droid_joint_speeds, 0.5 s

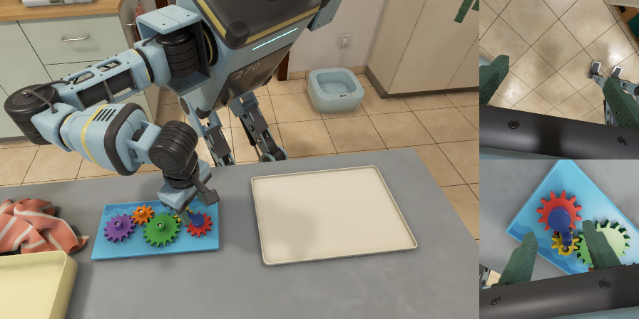R joints 125 93 -93 128 -89 91 -163, 357 -432 91, 1 2 -100, 31 -95 -1, 53. L joints 14 113 24 84 111 -98 4, 443 562 264, 0 0 -100, 0 -100 0, 110. Torso joints 359. Base. Camera 711 -571 673, -52 41 -75, 65 76 -3

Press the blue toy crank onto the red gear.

[0.45, 0.19, 0.08, 0.10, 0.28, 0.43, -0.05, 0.28, -0.02, -0.01, 0.03, -0.01, -0.01, -0.01, 0.00, 0.00, -0.001, 0.000, 0.000, 0.000]
